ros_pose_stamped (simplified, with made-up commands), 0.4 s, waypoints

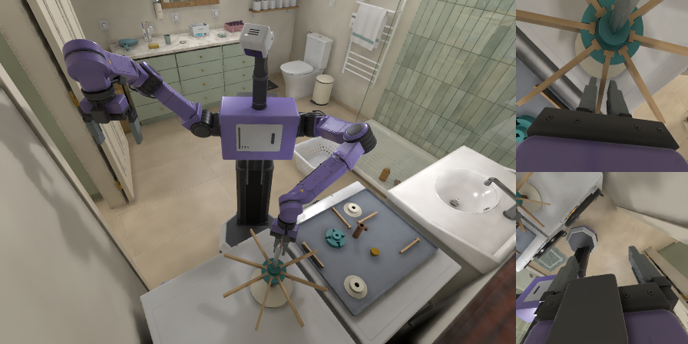R 431 -413 580, 0 0 -100, 0 -100 0, 94. L 544 71 139, 29 -11 -95, -36 -93 0, 22. Base. Camera 1013 -67 1022, -71 6 -70, 4 100 4
right_pose: {position: {x: 0.4312, y: -0.4134, z: 0.5805}, orientation: {x: -1.000, y: 0.000, z: 0.000, w: 0.001}}
right_gripper: {position: 0.0940}
left_pose: {position: {x: 0.5435, y: 0.0711, z: 0.1394}, orientation: {x: 0.971, y: -0.181, z: 0.152, w: 0.028}}
left_gripper: {position: 0.0219}
base: {forward: 0.0000, left: 0.0000, turn_left: 0.000}

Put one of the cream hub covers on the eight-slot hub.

right_pose: {position: {x: 0.4309, y: -0.4134, z: 0.5806}, orientation: {x: -1.000, y: 0.000, z: 0.000, w: 0.001}}
left_pose: {position: {x: 0.5418, y: 0.0737, z: 0.1693}, orientation: {x: 0.974, y: -0.168, z: 0.152, w: 0.027}}
left_gripper: {position: 0.0225}
